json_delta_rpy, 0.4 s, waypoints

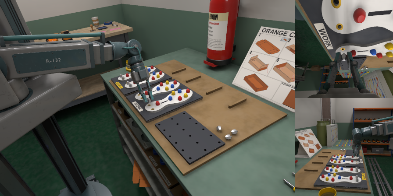R 355 385 72, 38 -26 -89, 59 81 2, 18. Base. Camera 740 -208 525, -46 70 -54, 87 47 -12

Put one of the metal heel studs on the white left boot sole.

{"arm": {"position": {"x": -3.8, "y": -1.0, "z": -7.4}, "rotation": {"roll": -1.3, "pitch": 0.3, "yaw": 0.6}, "grip": 0.00}, "base": {"forward": 0.1, "left": 0.0, "turn_left": 0.0}}
